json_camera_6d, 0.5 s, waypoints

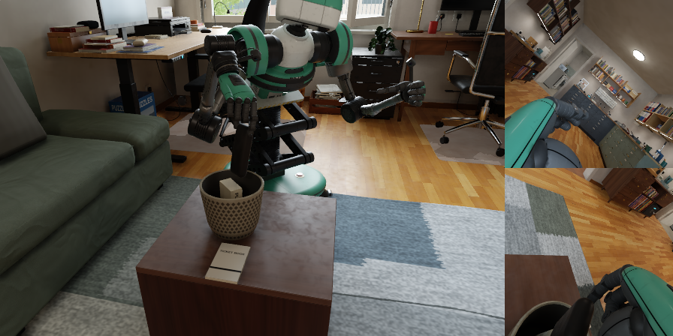R -24 -105 900, -3 92 40, 52 35 -78, 35, tips 15 12 125, 16 80 125, 7 44 67, -10 42 59, -21 40 54. L 429 -234 1044, -90 16 -41, -43 -12 89, 96, tips 15 12 123, 21 -106 124, 4 -106 125, -13 -107 122, -28 -104 102. Camera 1071, -1 -90 -45
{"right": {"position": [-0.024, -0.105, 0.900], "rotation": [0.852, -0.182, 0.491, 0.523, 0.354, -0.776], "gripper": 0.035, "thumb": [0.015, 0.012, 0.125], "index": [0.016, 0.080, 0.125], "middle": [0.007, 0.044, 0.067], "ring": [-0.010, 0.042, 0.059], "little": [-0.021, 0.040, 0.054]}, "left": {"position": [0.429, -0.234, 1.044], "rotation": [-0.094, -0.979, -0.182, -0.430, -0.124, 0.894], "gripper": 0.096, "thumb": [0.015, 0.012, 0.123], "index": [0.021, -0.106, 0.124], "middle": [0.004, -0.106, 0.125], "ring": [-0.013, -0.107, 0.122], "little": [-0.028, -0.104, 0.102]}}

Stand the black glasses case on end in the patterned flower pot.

{"right": {"position": [-0.019, -0.097, 0.907], "rotation": [0.850, -0.310, 0.426, 0.519, 0.351, -0.779], "gripper": 0.021, "thumb": [0.015, 0.017, 0.125], "index": [0.015, 0.074, 0.125], "middle": [0.007, 0.044, 0.067], "ring": [-0.010, 0.041, 0.059], "little": [-0.020, 0.040, 0.055]}, "left": {"position": [0.428, -0.235, 1.043], "rotation": [-0.093, -0.979, -0.179, -0.430, -0.123, 0.894], "gripper": 0.096, "thumb": [0.015, 0.012, 0.123], "index": [0.021, -0.106, 0.124], "middle": [0.004, -0.106, 0.125], "ring": [-0.013, -0.107, 0.122], "little": [-0.028, -0.104, 0.102]}}
